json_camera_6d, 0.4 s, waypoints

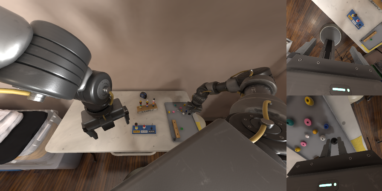R 404 156 849, 0 68 74, 94 25 -23, 21. L -117 121 365, 0 68 73, 88 -35 32, 110. Base. Camera 779, 0 -68 -73
{"right": {"position": [0.404, 0.156, 0.849], "rotation": [0.340, -0.692, 0.637, 0.940, 0.253, -0.227], "gripper": 0.021}, "left": {"position": [-0.117, 0.121, 0.365], "rotation": [-0.473, -0.645, 0.601, 0.881, -0.346, 0.322], "gripper": 0.110}, "base": [0.000, 0.000, 0.000]}

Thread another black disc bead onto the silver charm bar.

{"right": {"position": [0.329, 0.143, 0.801], "rotation": [0.340, -0.691, 0.638, 0.940, 0.252, -0.228], "gripper": 0.000}, "left": {"position": [-0.118, 0.121, 0.364], "rotation": [-0.473, -0.645, 0.600, 0.881, -0.347, 0.322], "gripper": 0.110}, "base": [0.000, 0.000, 0.000]}
